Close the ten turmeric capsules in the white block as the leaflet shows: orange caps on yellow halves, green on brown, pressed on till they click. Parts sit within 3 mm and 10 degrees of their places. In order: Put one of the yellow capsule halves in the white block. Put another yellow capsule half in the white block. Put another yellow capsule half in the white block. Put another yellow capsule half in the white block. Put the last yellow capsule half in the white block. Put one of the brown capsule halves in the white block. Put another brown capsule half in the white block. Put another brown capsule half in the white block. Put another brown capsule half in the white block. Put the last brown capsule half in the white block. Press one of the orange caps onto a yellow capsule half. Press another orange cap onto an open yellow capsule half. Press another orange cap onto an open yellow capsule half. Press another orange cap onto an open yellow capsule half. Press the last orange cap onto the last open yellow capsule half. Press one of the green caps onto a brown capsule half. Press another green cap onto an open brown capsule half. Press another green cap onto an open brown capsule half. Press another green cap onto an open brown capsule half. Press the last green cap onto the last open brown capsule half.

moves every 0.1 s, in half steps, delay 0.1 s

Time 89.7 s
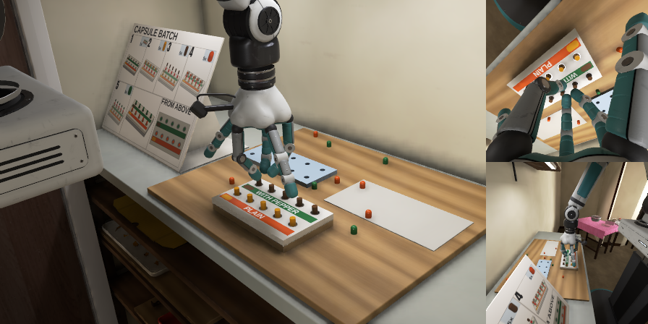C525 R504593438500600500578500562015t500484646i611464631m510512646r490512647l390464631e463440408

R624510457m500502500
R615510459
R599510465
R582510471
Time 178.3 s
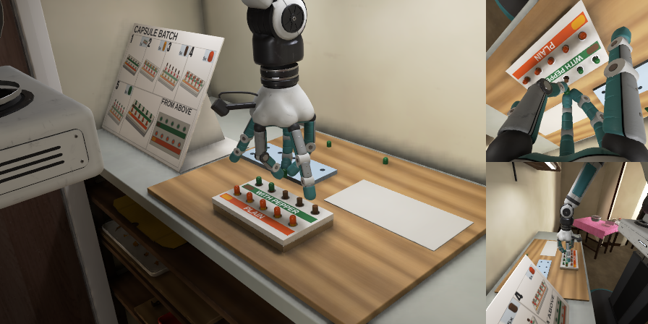C525 R510592437500600500579500561007t500488646i598468641m507509646r494510646l409471645e466442406

hold
R499498498
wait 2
R500508498
R500518498
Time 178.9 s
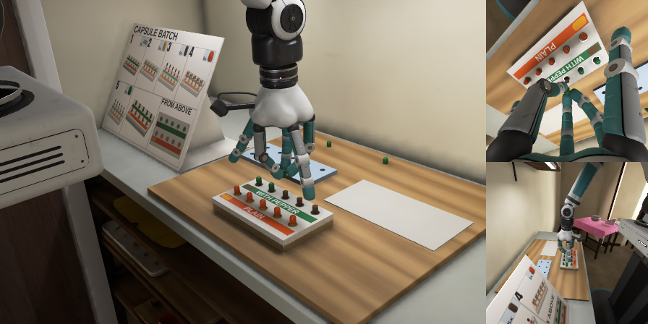C525 R509592436500600500579500561007t500488646i598468641m507509646r494510646l410471645e466442406

R500524498
R500526498
R500524498
R499520498
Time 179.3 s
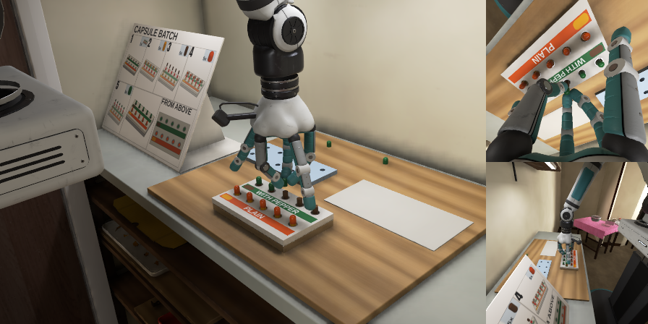C525 R510598437500600500579500561007t500488646i598468641m507509646r494510646l410471645e470446409

R500514498
R500508498
hold
R499500498
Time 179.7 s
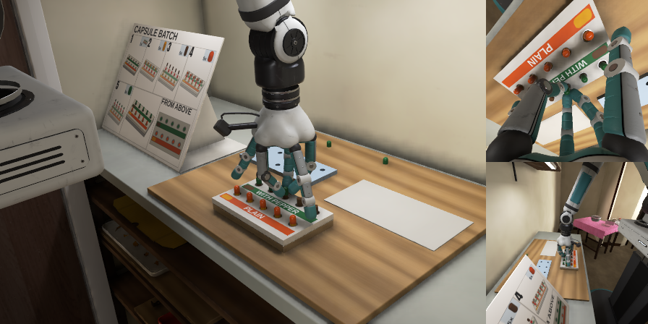C525 R510601437500600500579500561007t500488646i598468641m507509646r494510646l410471645e472447409

hold
hold
hold
R499502498t500510494m493493494r505492495l500500499
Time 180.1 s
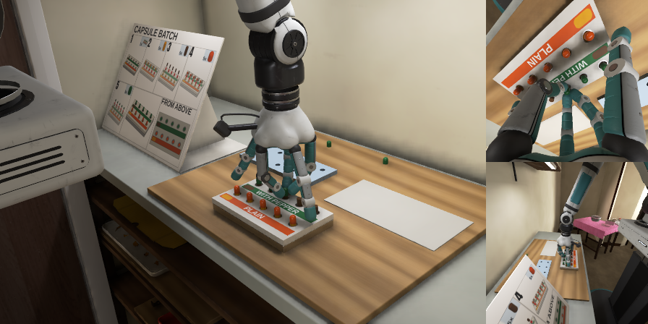C525 R510601437500600500579500561007t500488646i598468641m507509646r494510646l410471645e472447410

R499506498t500518488i503499497m489487489r509486490l498499498
R500508498t500524483i503499498m486482484r513481485l498499499
R500508498i502499498m487482485l499500500
R499510498l502500501
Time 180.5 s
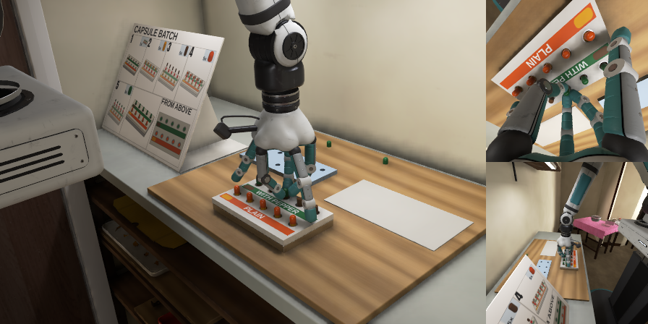C525 R510602437500600500579500561005t500489646i599468641m505509645r494509646l408470644e472448410

R499512498t500524483i501500499m488483487
R499514498i497501502
R499516498i495502503m489483487l501501500
hold
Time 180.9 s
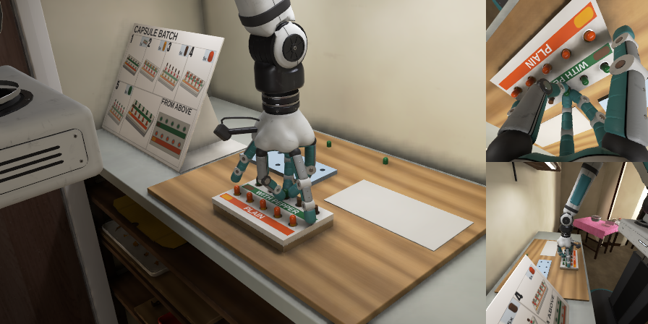C525 R510602437500600500579500561005t500489646i597469641m505509645r494509646l411471645e473449410

hold
Ri497501501m488482486r513482485
hold
Ri497501501
Rt500524483i496501502
Rt500519488i498501501m491486490r510486489
R499506498t500507496i501500500m497495497r504495497
R499500498t500499500i502499499m500501500r499500500
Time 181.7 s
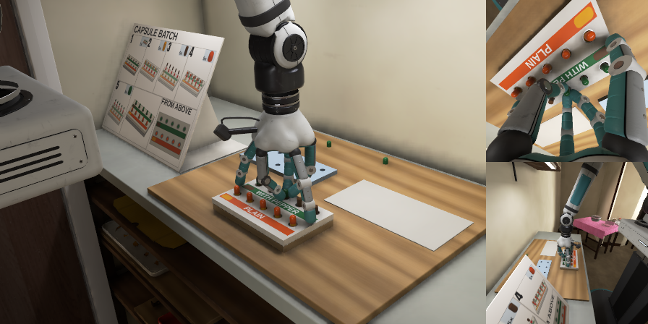C525 R510602437500600500579500561006t500489646i590471645m506509645r494509646l411471645e472448410

R499496498
R499494498m500501500r500501500
Rt500500499r500501499
R499496498t500497499i503499498m502502499r498503499l497499499
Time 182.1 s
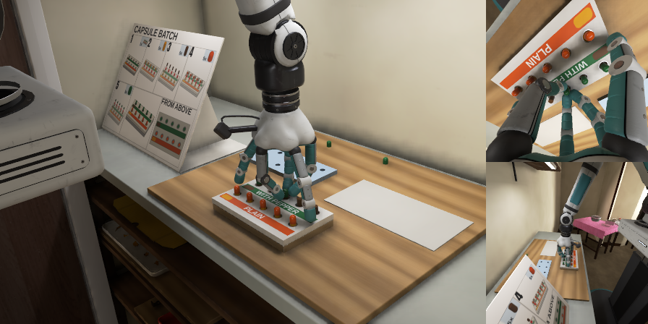C525 R510602437500600500579500561010t500487646i592470644m507511646r493510646l411471645e472448410

R499494498t500496499m502503499r498503499
R499492498t500497500r498503500
R501486496i509497495m502502501l490497494
R500478498t500499501i511496493r499501501l487496492
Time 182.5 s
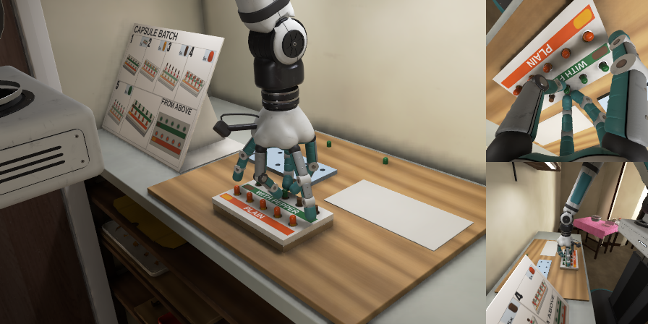C525 R510600437500600500579500561017t500483645i595469642m509513645r491514645l408470644e471447409

R500474498i512496492l487496492
R505474503i511497492m501501501l489496492
R527482517i508498493l491497493
R551492535
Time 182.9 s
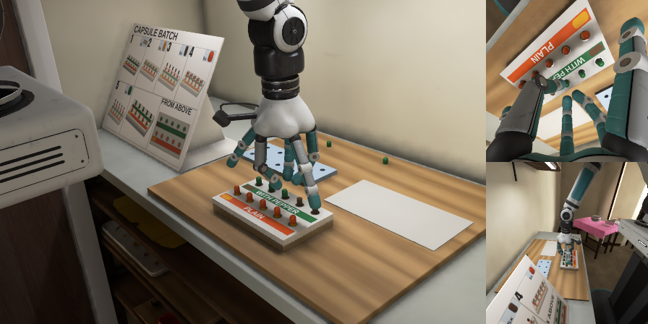C525 R511595437500600500579500561019t500482646i610464632m510514646r490514646l393465634e469445408

R579498557i503499497l496499496
R601498573
R612500580i504499496l499499499
R612500580i503499497l498499498
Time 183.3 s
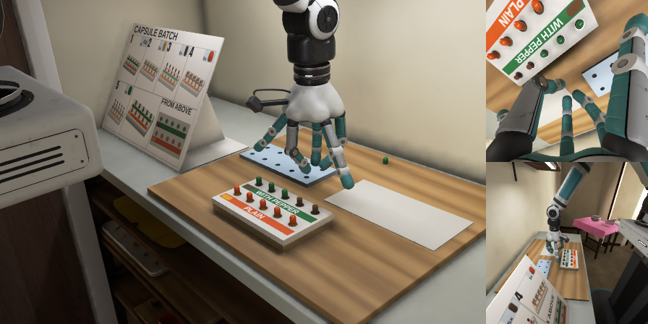C525 R530595451500600500579500561019t500482646i611464631m510514646r490514646l390465632e478456414

R607502576i503499497
R599504572
R586506561500498498500
R570506551
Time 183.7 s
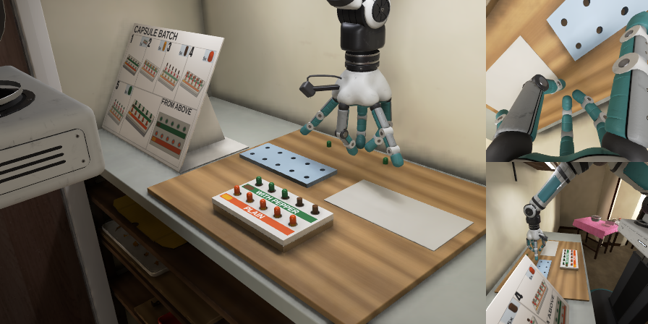C525 R552596468499600500579501562019t500482646i611464631m510515646r490514646l388464630e487474421

R551502535
R533500523
R520500511
R509500504
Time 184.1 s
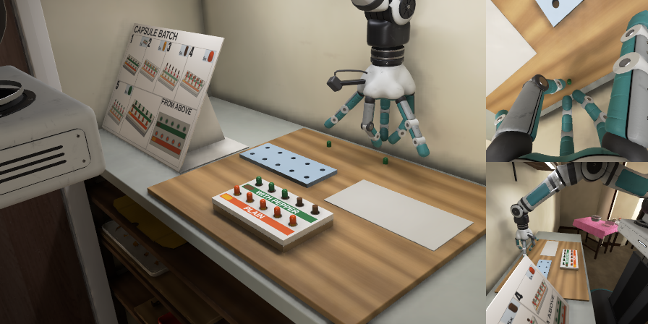C525 R563597475500600500578501562019t500482646i611464631m510515646r490514646l388463629e490485424

hold
hold
hold
hold
hold
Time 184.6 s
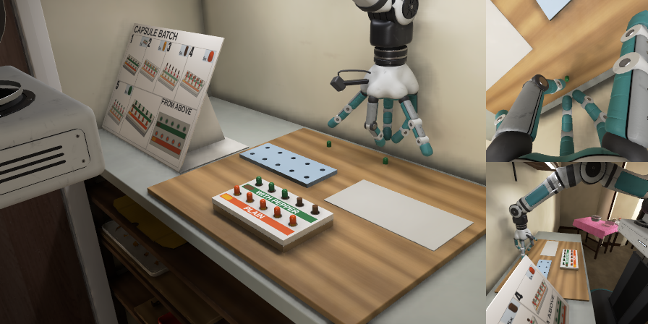C525 R563597476500600500578500562019t500482646i611464631m510515646r490514646l388463629e490485424

R499510498
R499524498
R499532498
R499530498t500501500i501499499m500499500r500499500
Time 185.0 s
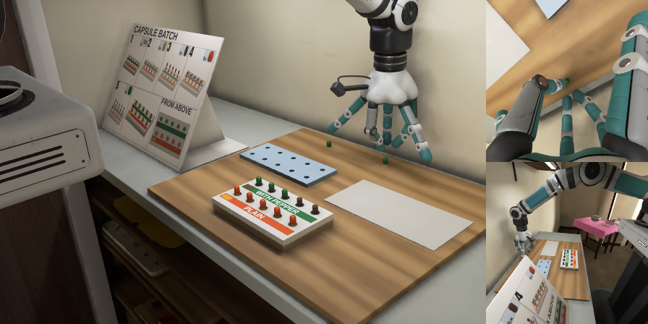C525 R563602476500600500578500562019t500482646i611464631m510515646r490514646l388463629e491489424

R499528498
R499526498t500504498i499500500m498496498r502497498l503501502
R499518498t500500501i501500499m500501500r500501500l500500499
R499510498t500502499i500500499m499498499r501498499l501500500
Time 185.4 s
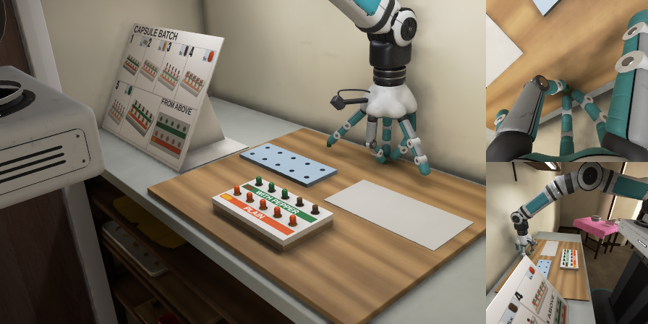C525 R563607476500600500578500562015t500485645i611464631m509513646r491513645l389464631e492492425

R499506498t500499501i502499498m500501501r499501501l497499498
R497502497t500503500m498497501r502498501
Rt500503501i501500499r502498501
Rt500504500m498497500r502497500
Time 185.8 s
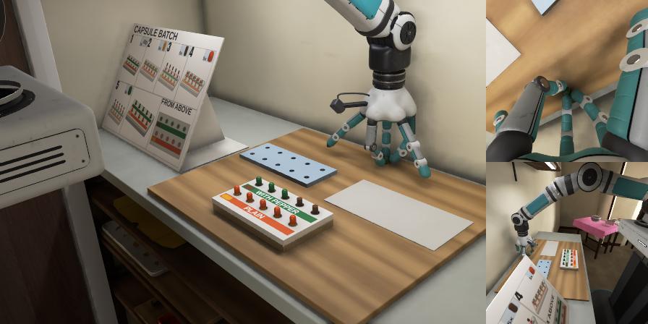C525 R563608476500600500578500562014t500486646i613463629m509512647r491513647l386463628e492493425

Rt500504500m497495500r503496500
Rt500501500r503496500
Rm499499499r501499499
R498504493t500505497i499500501m498497497r502497497l502501501
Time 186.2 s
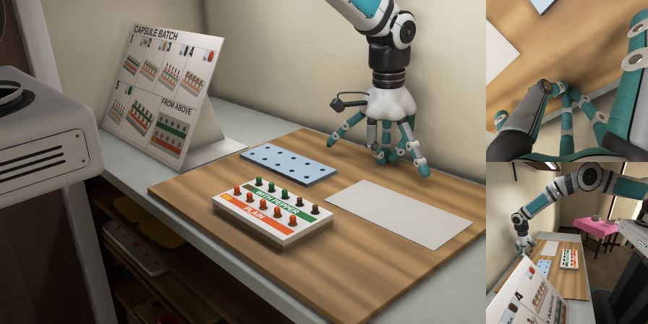C525 R563608476501600500578499562010t500487647i612464629m507511648r493510648l387463629e492493425

Rt500509495i497501503m496494495r503495496l504502504
Rt500510494i495502505m495493495r504494495l507502506
Rt500508495i494502505r504494496l507502506
R499498496i494502505l507502505
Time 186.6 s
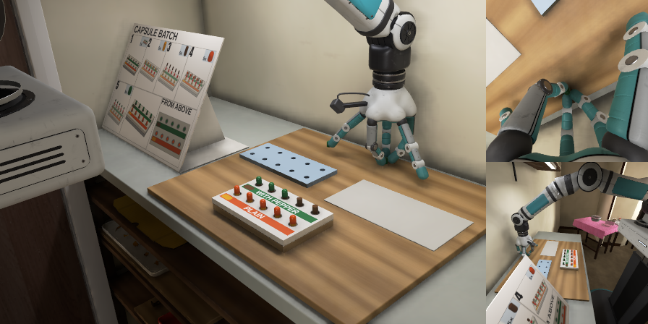C525 R563608476500600500578500562008t500489646i609465632m507510646r493510646l393465635e492493425

R499492496t500508496i494502505l504501503
R499476498i494502504l503501502
R495460495i494502504l504501503
R482448483i494502504l503501502
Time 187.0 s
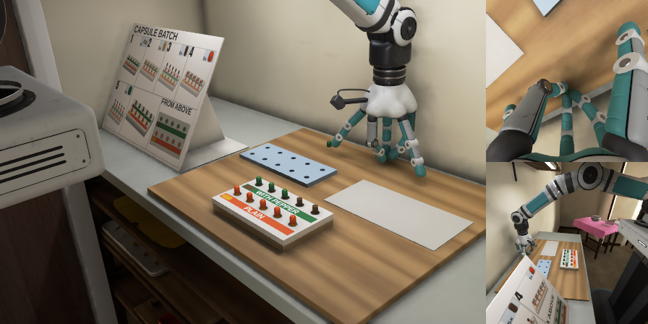C525 R563605476500600500578500562008t500489646i602467638m507510646r493510646l399467639e491491424

R467442467i493502504
R449450448i493502504l500500499
R433462432i493502504
R421474422i494502503
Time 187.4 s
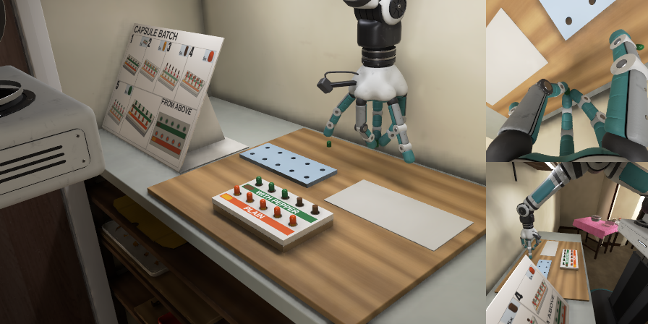C525 R552594465501600500578499562008t500489646i593470643m507510646r493510646l405469643e485469419

R410484414
R404494406500502502500
R401496403
R404498408
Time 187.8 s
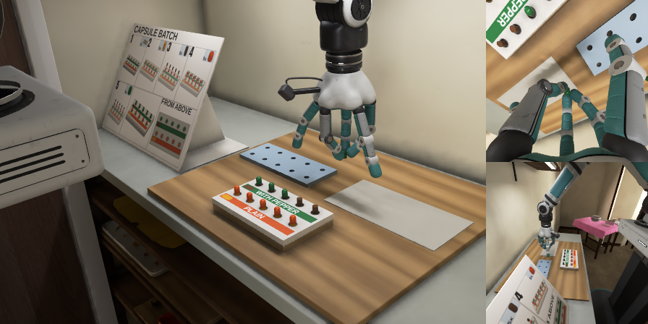C525 R535592448501600501579499561008t500489646i589471645m507510646r493510646l405469643e478455412

R417500419
R434500434
R452498453
R468498469
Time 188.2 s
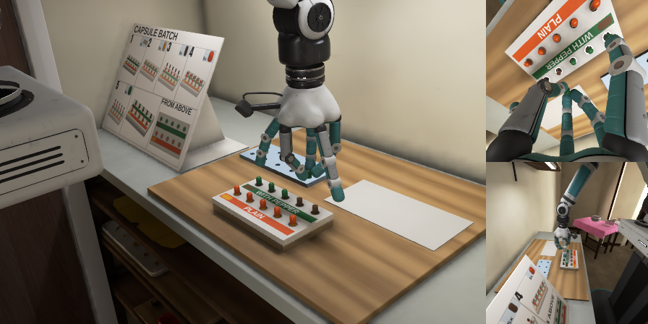C525 R517592432500600501579499561008t500489646i589471645m507510646r493510646l405469643e470443403

R482500481t500509495m497494497r503494497
R492500490
hold
hold
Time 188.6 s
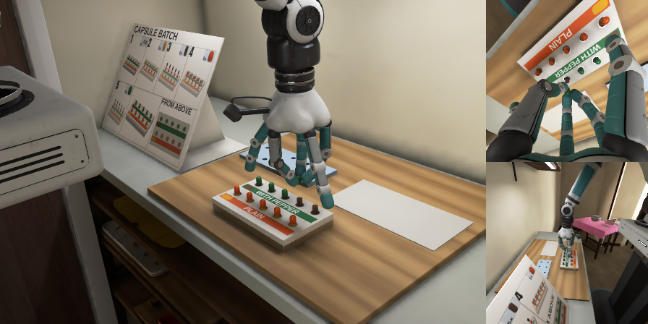C525 R515592429500600500579500561008t500489646i589471645m507510646r493510646l405469643e469442402

hold
hold
R499498498
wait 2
R499500498
R500508500
R500518500
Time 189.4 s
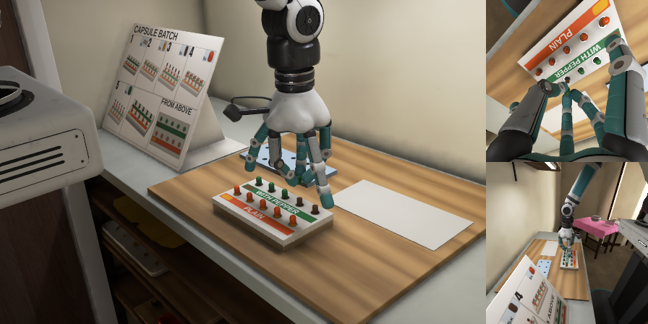C525 R515593429500600500579500561008t500489646i589471645m507510647r493510646l405469643e470443403

R500524498
R499526498
R499522498
R499520498
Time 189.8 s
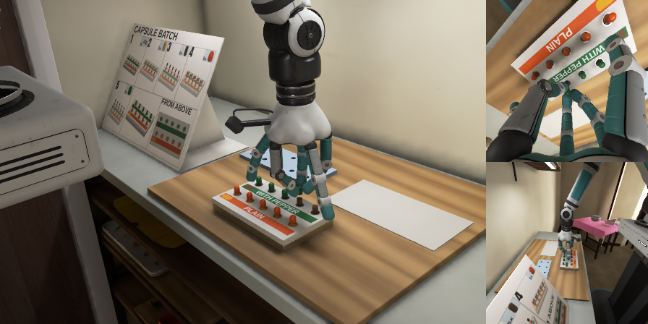C525 R515598429500600500579500561008t500489646i589471645m507510647r493510646l405469643e472445404

R499514498
R499508498
R500502498
R500500498
